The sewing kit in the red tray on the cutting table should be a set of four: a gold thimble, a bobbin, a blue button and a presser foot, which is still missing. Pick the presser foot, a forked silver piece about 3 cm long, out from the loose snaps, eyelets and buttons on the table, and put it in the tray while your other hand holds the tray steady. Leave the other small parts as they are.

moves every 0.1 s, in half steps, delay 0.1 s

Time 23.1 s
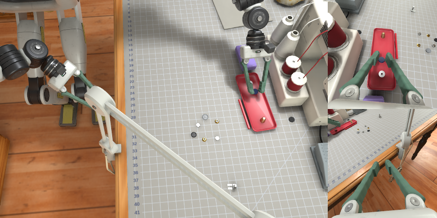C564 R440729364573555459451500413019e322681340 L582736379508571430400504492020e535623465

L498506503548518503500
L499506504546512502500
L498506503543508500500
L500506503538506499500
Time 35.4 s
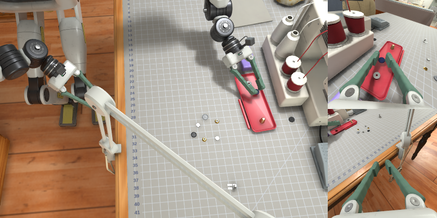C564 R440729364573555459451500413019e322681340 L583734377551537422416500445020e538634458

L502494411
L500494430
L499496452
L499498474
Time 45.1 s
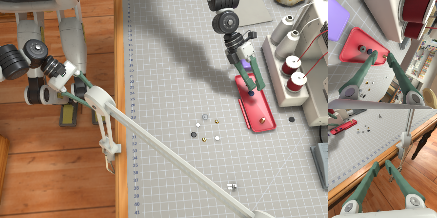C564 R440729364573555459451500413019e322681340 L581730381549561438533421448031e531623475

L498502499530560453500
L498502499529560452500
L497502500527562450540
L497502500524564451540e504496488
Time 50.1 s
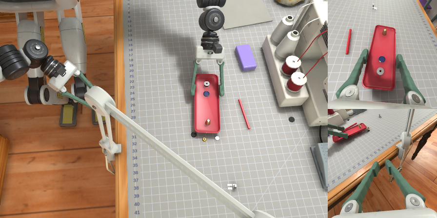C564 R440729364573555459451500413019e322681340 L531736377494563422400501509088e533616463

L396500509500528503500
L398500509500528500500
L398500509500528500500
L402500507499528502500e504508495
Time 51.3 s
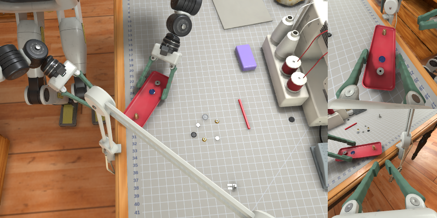C564 R440729364573555459451500413019e322682341 L485739381462563432413500549088e536621458

L500506500
hold
L500500500
hold
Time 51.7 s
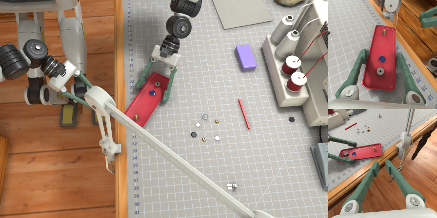C564 R440729364573555459451500413019e322682341 L485741381462563432413500549099e537623457

hold
L500480500
L501460498500500500460
L508444489500500500460
R503500500 L521442476500498500460e478450526
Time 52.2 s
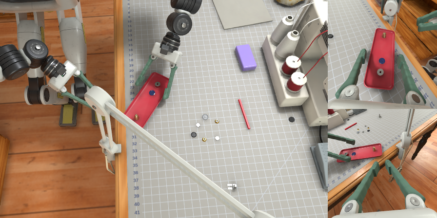C564 R440729364573555459451500413019e322682341 L486735380462563432413500549098e535619458

R517502490 L542458451500494500460e487474518
R534502481 L559480432499490502460
R549504472 L568494423499488502467
R557504468 L569498422499488502500
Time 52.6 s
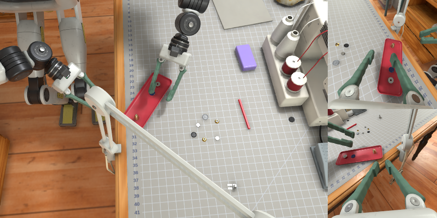C564 R447730361573555459451500413019e326680341 L498728367466562429410500543038e533614461

R560502467 L567498420498488499500
R558502466500502500500 L567498420498488499500
R557504468e535498514 L569498422498488499500
R556506469e528514519 L570498420498488499500
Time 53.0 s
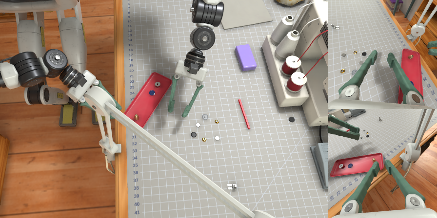C564 R458730354572555458450500413019e333679343 L510727352471562427407500536033e535619458

R549506472e522518517 L568498419500488500500
R537506480e516518515 L567498420500488500500
R521500488500500497500e508510509 L568498423498488499500
L569498422498488499500
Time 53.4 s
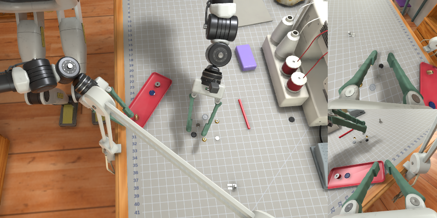C564 R468732349573555458450500413019e339682347 L527727332478561424404500528033e539630451

L567498420498488499500
L567498420498488499500
L569500422498486499500
L568500423500486500500
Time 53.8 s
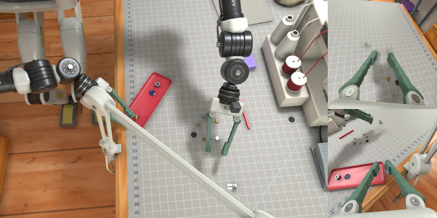C564 R468732349573554458450500413019e338682347 L543727315484560422402500519033e541642442

L560508430500488500500
L550518440498488499500
L538524456500490497500
L526524472500492497500
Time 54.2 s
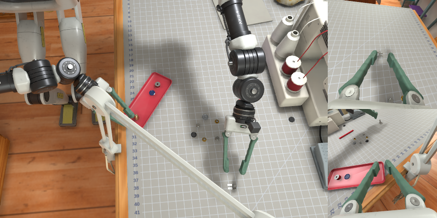C564 R468732349573554458450500413019e338682347 L553729303490560421401499512033e540652434

L512514487
L502506497
hold
hold
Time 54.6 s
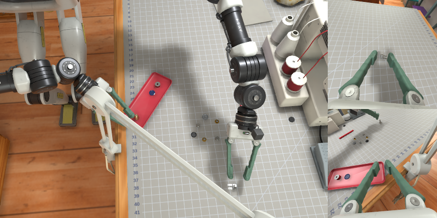C564 R468732349573554458450500413019e338682347 L555732301492560420400500510033e539657430

R500514500 L499512492
R498526499 L498524483
R498532499 L497530478
R498532499 L498528479500498500466
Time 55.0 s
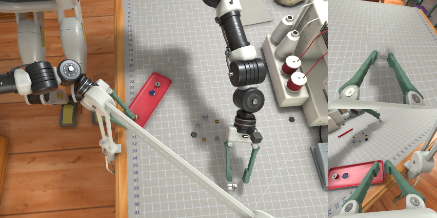C564 R468735349573554458450500413019e338683347 L555735298492560421400500510033e539659428

R499526502 L498522483
R499520502 L498516489e496508485
R498512499 L498508493
hold
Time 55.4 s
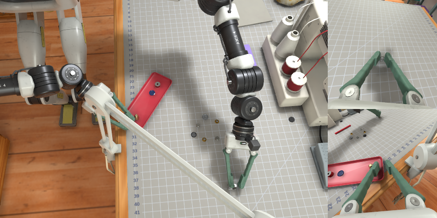C564 R468740349573554458450500413019e339684348 L555740295493560420400500509007e538663424

L500502500
R500504497499498502481
hold
hold
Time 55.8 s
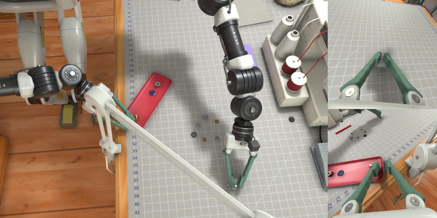C564 R468740349573554459451500413019e338684348 L555740295493560420400500509006e538663424

R498504499
R500504500
hold
hold
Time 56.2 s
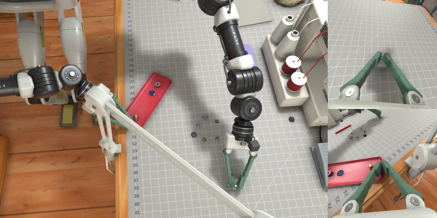C564 R468740349573554459451500413001e338683348 L555740295493560420400500509006e538663424

hold
L500480500
L498458503500502500500
L485444516500504500500
L466442535500506500500
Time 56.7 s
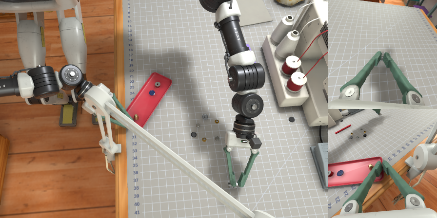C564 R468740349573554459451500413001e339683348 L554734296492560420400500510006e538661425

L450460557500510500500
L435484574500514503500
L426496579500514503500
L424498581499514502500
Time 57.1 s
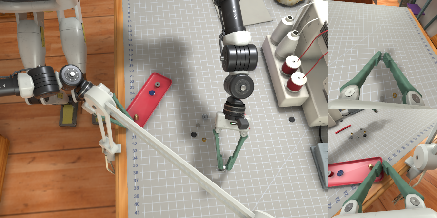C564 R468740349573554459451500413001e339683348 L542727309487560421401500516006e540649437

L426500582499516502500
L427500580500516503500
L427500580502514501500e492450537
L427498580500514500500e491454536
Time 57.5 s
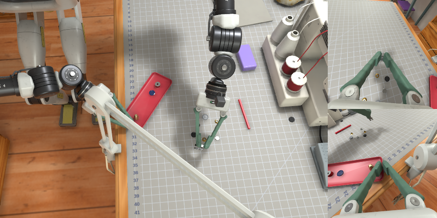C564 R468740349573554459451500413001e339683348 L524726328478561423404500527006e539633449

L427498580499516502500e489456534
L427500580499516502500
L427500580500514500500
L428498579502514501500
